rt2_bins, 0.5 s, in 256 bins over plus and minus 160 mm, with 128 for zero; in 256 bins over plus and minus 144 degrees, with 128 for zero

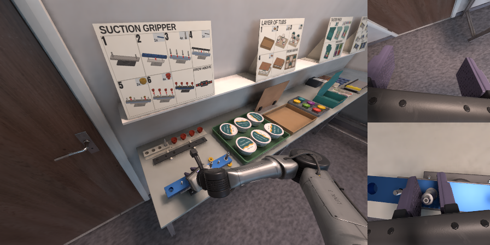R 458 -167 100, 64 19 -75, 30 -96 0, 26. L 294 457 370, 62 -4 -79, -34 -91 -22, 94. Base. Head -24 42. Camera 237 -34 640, 68 -30 -67, -41 -91 0

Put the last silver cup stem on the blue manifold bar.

0 142 129 166 128 128 128 184 128 128 128 128 128 128 0 128 128 128 128 128
